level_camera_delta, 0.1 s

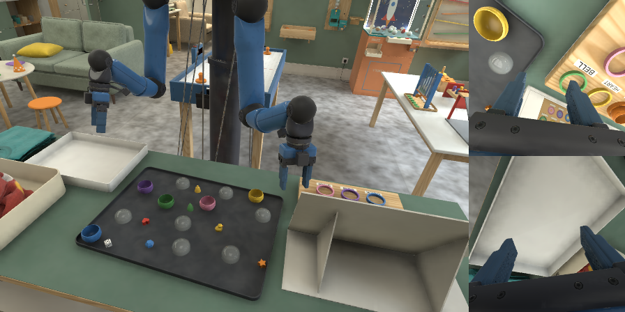R -465 491 918, -12 95 -29, 54 -18 -82, 94. L 200 526 668, 4 98 -17, 98 -1 18, 60. Base. Camera 625, 2 55 84, 100 -4 0

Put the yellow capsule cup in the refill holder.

R500500500 L452505512500503501500 B500500500
